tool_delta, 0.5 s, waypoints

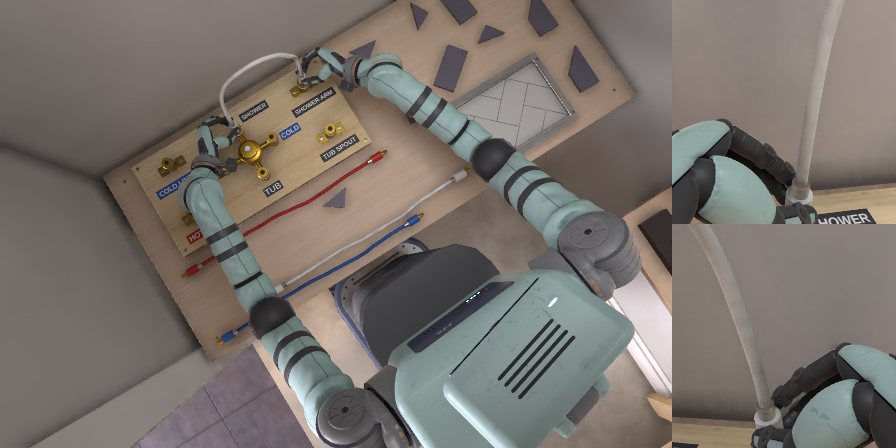R -74 1063 437, -75 60 -27, -37 -5 93, 11, tips 15 26 104, 19 50 106, 1 49 104. L -236 1061 319, 54 64 55, 66 8 -74, 11, tips 15 -25 104, 18 -49 106, 5 -49 104. Base. Camera 1147, 0 100 9, 100 0 0

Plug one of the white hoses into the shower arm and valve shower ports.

R485498512498499498489t503536480i497470484m503487494 L486502512501499502489t503463480i499526486m499512494 B500500500
